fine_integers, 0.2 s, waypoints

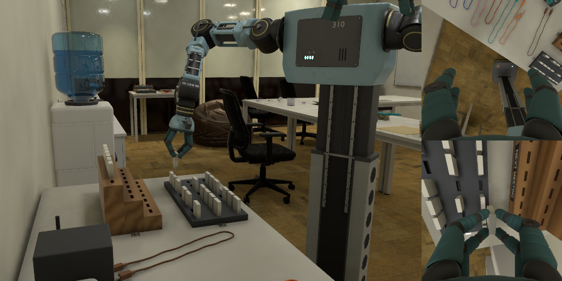R 319 -435 160, 18 -12 -98, 83 -52 21, 6, tips 19 -10 131, 19 12 131, -19 11 130, -19 -11 131. L 503 232 562, 0 0 -100, 0 -100 0, 112, tips 19 66 131, 19 -66 131, -19 -66 131, -19 66 131. Base. Camera 1219 461 468, -76 -62 -20, -64 77 1
31923,-43472,16004,25765,14324,1507,633,1867,-1027,13069,1857,1225,13087,-1857,1145,13049,-1857,-1117,13080,50298,23226,56170,-31402,-1,32,11170,1857,6610,13104,1857,-6610,13103,-1857,-6609,13103,-1857,6613,13101,0,0,0

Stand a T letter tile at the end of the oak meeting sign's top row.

38488,-40993,18760,25849,14376,1476,0,1865,394,12415,1857,-1027,11956,-1857,-996,11952,-1857,1002,12030,50302,23222,56170,-31411,-3,50,11170,1857,6610,13104,1857,-6610,13103,-1857,-6609,13103,-1857,6613,13102,8,3,0
